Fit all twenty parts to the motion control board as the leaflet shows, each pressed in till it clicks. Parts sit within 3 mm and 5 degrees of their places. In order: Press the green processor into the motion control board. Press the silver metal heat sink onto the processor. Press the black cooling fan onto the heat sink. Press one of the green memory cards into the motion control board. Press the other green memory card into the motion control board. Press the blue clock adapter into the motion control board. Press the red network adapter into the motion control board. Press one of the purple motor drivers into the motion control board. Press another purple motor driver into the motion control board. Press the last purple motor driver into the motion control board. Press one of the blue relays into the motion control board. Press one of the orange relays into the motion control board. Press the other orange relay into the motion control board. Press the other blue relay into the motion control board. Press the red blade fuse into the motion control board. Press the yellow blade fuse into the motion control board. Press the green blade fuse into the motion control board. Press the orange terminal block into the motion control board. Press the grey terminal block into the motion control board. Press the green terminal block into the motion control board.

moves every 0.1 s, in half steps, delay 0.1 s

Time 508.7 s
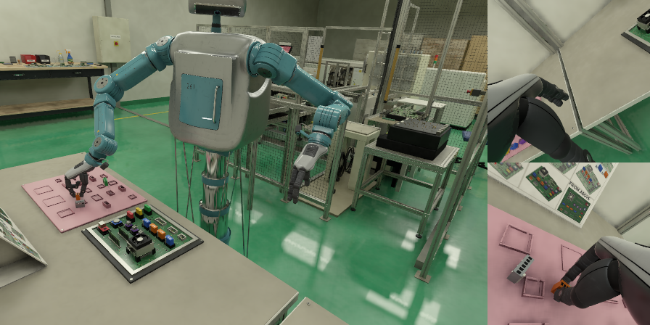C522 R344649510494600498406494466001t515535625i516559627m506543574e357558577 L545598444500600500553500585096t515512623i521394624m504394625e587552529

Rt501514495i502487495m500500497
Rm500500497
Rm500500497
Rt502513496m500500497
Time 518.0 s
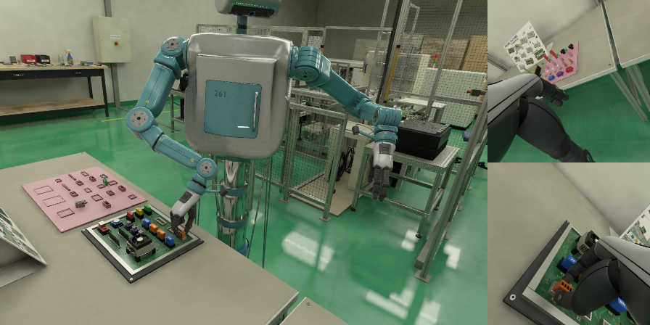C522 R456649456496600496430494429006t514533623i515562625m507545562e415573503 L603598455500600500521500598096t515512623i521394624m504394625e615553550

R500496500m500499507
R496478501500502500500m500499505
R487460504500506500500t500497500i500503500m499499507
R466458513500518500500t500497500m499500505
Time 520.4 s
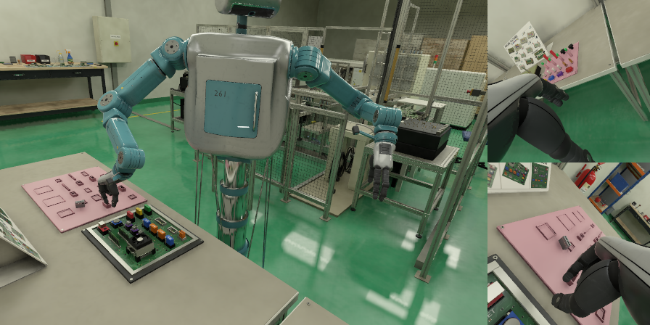C522 R386640484496600502417495555012t515528624i515566625m507543574e382565528 L603598455500600500521500598096t515512623i521394624m504394625e615553550

R433500525502536499500
R433498525500538500500
R431500528500538500500
R433500527500538500500
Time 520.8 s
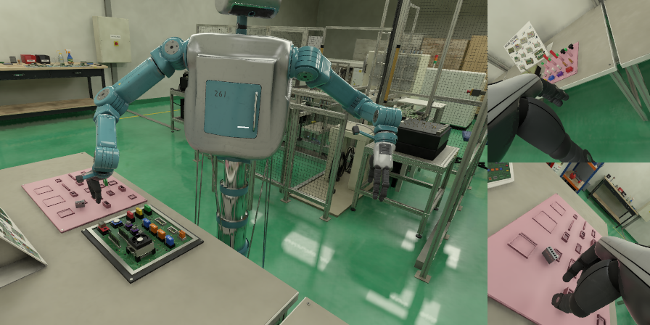C522 R373640489496600504432495574012t515528624i515566625m507543574e378562531 L603598455500600500521500598096t515512623i521394624m504394625e615553550

R433500525500536500500
R438504524500534500500
R448510521500530500500
R462518514501520502500
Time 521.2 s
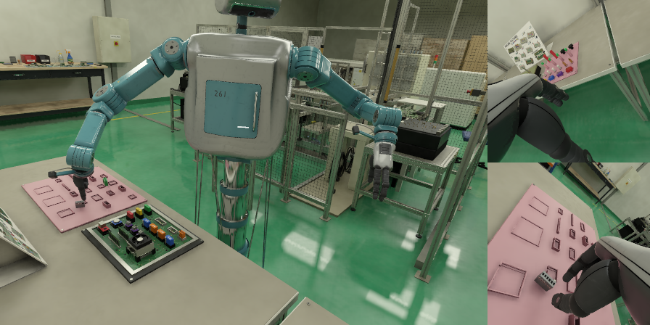C522 R357641495498600505457495590012t515528624i515566625m507543574e376560532 L603598455500600500521500598096t515512623i521394624m504394625e615553550

R478522509499512503500
R490516503
R496506501500502500500
R500500500
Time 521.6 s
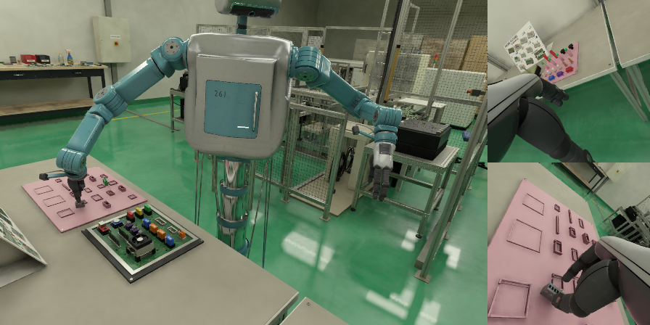C522 R353644497498600505465495594012t515528624i515566625m507543574e378561531 L603598455500600500521500598096t515512623i521394624m504394625e615553550

hold
R500502500
R501514502500498500500
R503526501500496500500
R503526501
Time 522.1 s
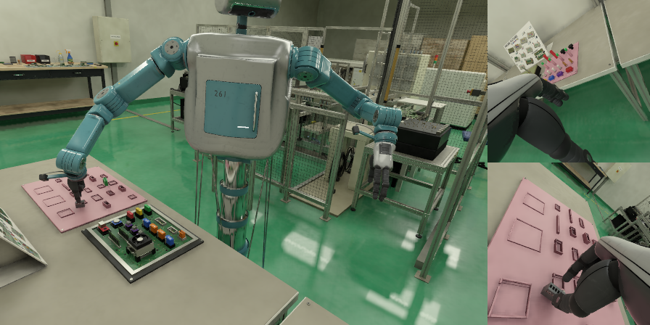C522 R353645497498600505465495593012t515528624i515566625m507543574e378562530 L603598455500600500521500598096t515512623i521394624m504394625e615553550

R500518500
hold
R501504497
hold
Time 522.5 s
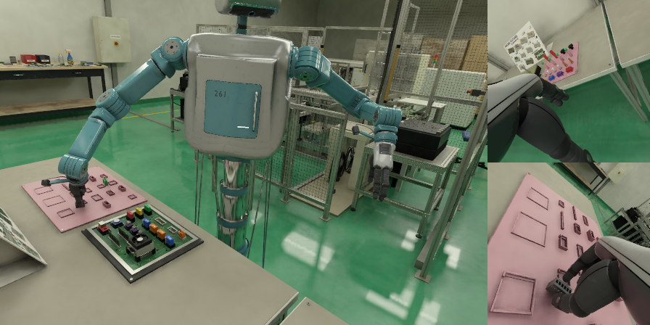C522 R353649497498600505464495593012t515528624i515566625m507543574e380564529 L603598455500600500521500598096t515512623i521394624m504394625e615553550

R500500500t500505500i500495500
hold
Rt500505500i500495500
Rt500504500i500495500
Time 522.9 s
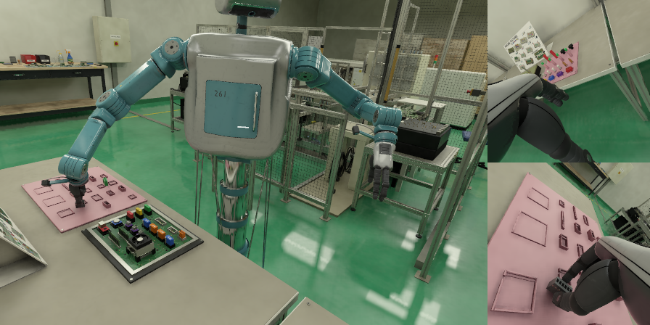C522 R353649497498600505464495593007t515531624i515563625m507543574e380564529 L603598455500600500521500598096t515512623i521394624m504394625e615553550

Rt500504500i500495500
Rt500504500i501495500
Rt500502499i500497499
Rt500506498i501493497m500500499
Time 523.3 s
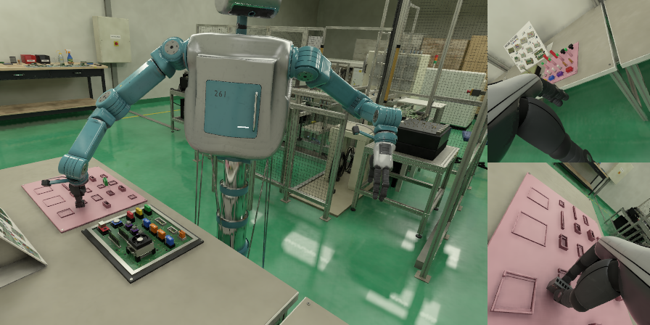C522 R353649497498600505464495593002t515534625i516559626m507543574e380564529 L603598455500600500521500598096t515512623i521394624m504394625e615553550

Rt501511496i502488495m500500497
Rt501513496
Ri502489496m500500497
Rm500500497
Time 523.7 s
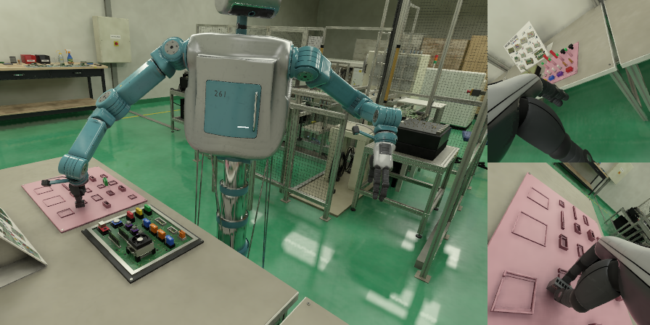C522 R353649497498600505464495593000t515535624i516557625m507543572e380564529 L603598455500600500521500598096t515512623i521394624m504394625e615553550

Rm500500497
Rm500500497
hold
Rm500500497
hold
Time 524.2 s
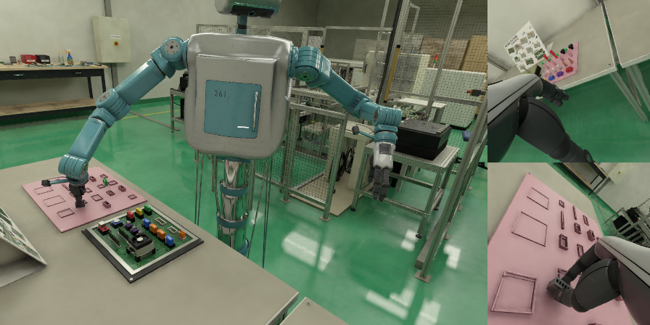C522 R353649497498600505464495593000t515535624i516557625m507544567e380564529 L603598455500600500521500598096t515512623i521394624m504394625e615553550

Rt502513496m500500497
R498500501
hold
Rm500501498
hold
